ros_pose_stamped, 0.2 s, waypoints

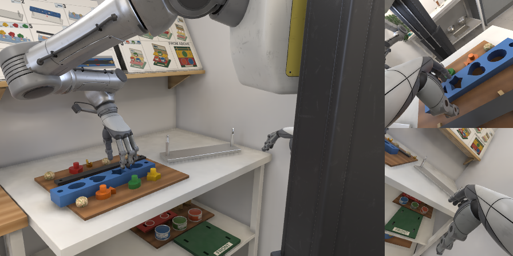R 357 -159 62, 31 12 -94, 88 33 34, 104, tips 9 -10 133, 25 112 135, 7 113 135, -11 113 131. L 441 374 70, 0 0 -100, 85 52 0, 71, tips 11 -7 134, 25 -94 136, 6 -95 136, -11 -95 131. Base. Camera -485 400 415, 93 -27 -25, -28 -96 2
right_pose: {position: {x: 0.3571, y: -0.1589, z: 0.0618}, orientation: {x: 0.564, y: 0.808, z: 0.140, w: 0.097}}
right_gripper: {position: 0.1037}
right_thumb: {thumb_x: 0.0088, thumb_y: -0.0100, thumb_z: 0.1331}
right_index: {index_x: 0.0249, index_y: 0.1123, index_z: 0.1349}
right_middle: {middle_x: 0.0065, middle_y: 0.1127, middle_z: 0.1353}
right_ring: {ring_x: -0.0114, ring_y: 0.1131, ring_z: 0.1313}
left_pose: {position: {x: 0.4409, y: 0.3740, z: 0.0702}, orientation: {x: 0.489, y: 0.872, z: 0.001, w: 0.001}}
left_gripper: {position: 0.0710}
left_thumb: {thumb_x: 0.0115, thumb_y: -0.0072, thumb_z: 0.1340}
left_index: {index_x: 0.0252, index_y: -0.0944, index_z: 0.1357}
left_middle: {middle_x: 0.0064, middle_y: -0.0945, middle_z: 0.1357}
left_ring: {ring_x: -0.0113, ring_y: -0.0952, ring_z: 0.1313}
base: {forward: 0.0000, left: 0.0000, turn_left: 0.000}

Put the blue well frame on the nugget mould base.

right_pose: {position: {x: 0.3578, y: -0.1589, z: 0.0614}, orientation: {x: 0.564, y: 0.808, z: 0.140, w: 0.097}}
right_index: {index_x: 0.0249, index_y: 0.1122, index_z: 0.1349}
right_middle: {middle_x: 0.0065, middle_y: 0.1127, middle_z: 0.1354}
right_ring: {ring_x: -0.0114, ring_y: 0.1130, ring_z: 0.1314}
left_pose: {position: {x: 0.4014, y: 0.3963, z: 0.0702}, orientation: {x: 0.489, y: 0.872, z: 0.001, w: 0.001}}
left_gripper: {position: 0.0707}
left_thumb: {thumb_x: 0.0112, thumb_y: -0.0068, thumb_z: 0.1340}
left_index: {index_x: 0.0253, index_y: -0.0945, index_z: 0.1357}
left_middle: {middle_x: 0.0064, middle_y: -0.0948, middle_z: 0.1353}
left_ring: {ring_x: -0.0114, ring_y: -0.0950, ring_z: 0.1312}
base: {forward: -0.0001, left: 0.0000, turn_left: 0.000}
